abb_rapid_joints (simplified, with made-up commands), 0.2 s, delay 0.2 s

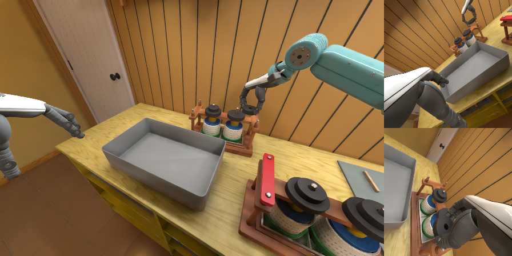R joints 113 55 -81 90 84 -75 20, 600 -297 254, -1 -1 -100, 96 27 -1, 45, tips 15 15 125, 21 75 126, 4 75 125. L joints 148 72 -98 130 104 -77 34, 403 240 303, 1 0 -100, -89 45 -1, 94, tips 15 8 124, 21 -101 126, 4 -101 126. Torso joints 234. Base. Head -8 36. Camera 186 -12 484, 80 -11 -59, -14 -99 0
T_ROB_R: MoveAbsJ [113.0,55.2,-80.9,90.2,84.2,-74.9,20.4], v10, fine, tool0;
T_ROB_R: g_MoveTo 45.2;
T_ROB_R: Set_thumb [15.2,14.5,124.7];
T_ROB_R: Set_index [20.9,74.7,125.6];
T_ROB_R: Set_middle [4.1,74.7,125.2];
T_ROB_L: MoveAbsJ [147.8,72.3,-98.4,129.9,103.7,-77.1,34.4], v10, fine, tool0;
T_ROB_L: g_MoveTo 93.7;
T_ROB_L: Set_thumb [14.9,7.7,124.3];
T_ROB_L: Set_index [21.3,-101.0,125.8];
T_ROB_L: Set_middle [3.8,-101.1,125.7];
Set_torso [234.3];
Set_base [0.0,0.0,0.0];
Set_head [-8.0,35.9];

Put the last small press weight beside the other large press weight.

T_ROB_R: MoveAbsJ [112.7,41.4,-84.3,68.2,79.6,-72.0,20.9], v500, fine, tool0;
T_ROB_R: g_MoveTo 30.7;
T_ROB_R: Set_thumb [15.9,34.5,121.7];
T_ROB_R: Set_index [20.4,62.4,123.4];
T_ROB_R: Set_middle [3.8,68.4,124.0];
T_ROB_L: MoveAbsJ [147.8,72.5,-98.4,130.0,103.6,-77.0,34.4], v10, fine, tool0;
T_ROB_L: g_MoveTo 94.0;
T_ROB_L: Set_thumb [15.0,7.7,124.2];
T_ROB_L: Set_index [21.2,-100.8,125.8];
T_ROB_L: Set_middle [3.9,-101.3,125.7];
Set_torso [235.1];
Set_base [-0.1,0.0,0.0];
